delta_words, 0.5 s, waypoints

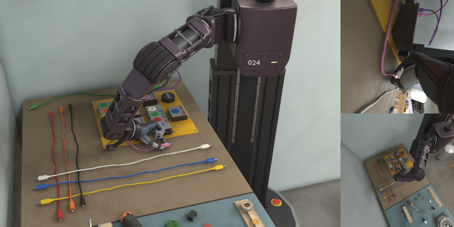R -31 822 1080, 74 65 -14, 21 -3 98, 5, tips 13 27 103, 13 52 104, 6 37 58, -8 34 52, -17 33 48. Base. Camera 829, -1 55 84, 100 1 0

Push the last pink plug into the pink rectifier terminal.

R up 19 tipright 1 close 5t500503500i500497500m500500497r499501497l500501498 B500500500
